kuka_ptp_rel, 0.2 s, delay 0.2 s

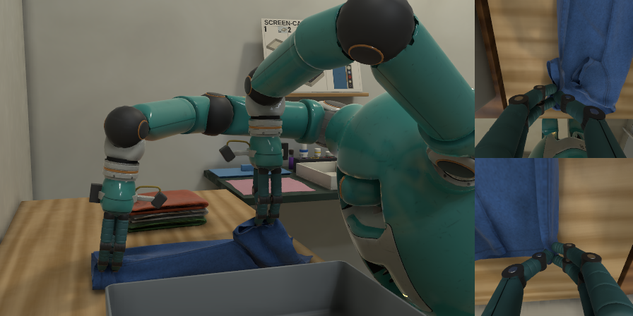R joints 126 23 -85 48 95 -82 -35, 655 34 50, 15 1 -99, 5 100 1, 0, tips 0 -9 146, 12 5 147, -12 4 148. L joints 149 58 -98 123 -64 73 -5, 381 60 117, 1 0 -100, -7 -100 0, 0, tips 0 8 146, 12 -4 148, -12 -4 147. Torso joints 351. Base. Camera 711 933 357, -30 -94 -14, -95 30 0

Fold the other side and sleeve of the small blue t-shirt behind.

R: PTP_REL {A1 -0.25, A2 0.85, A3 0.18, A4 0.76, A5 0.03, A6 -0.10, A7 -0.16}
L: PTP_REL {A1 -0.07, A2 -2.77, A3 0.61, A4 -1.76, A5 0.34, A6 -0.33, A7 1.77}
